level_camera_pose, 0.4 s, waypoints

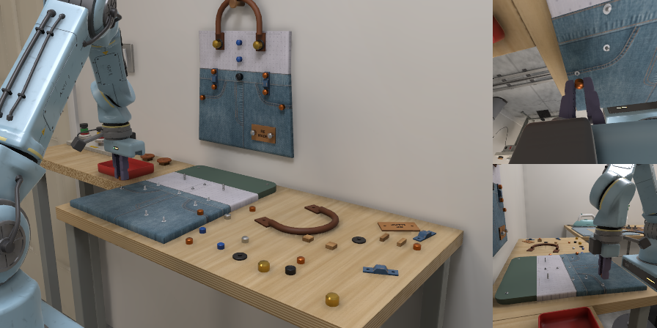R -301 340 1135, 0 100 0, 76 0 -65, 12. Camera 393, 0 27 96, 100 1 0
R425585534500600500576500435012

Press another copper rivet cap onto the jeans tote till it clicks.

R424586534500600500577500436000
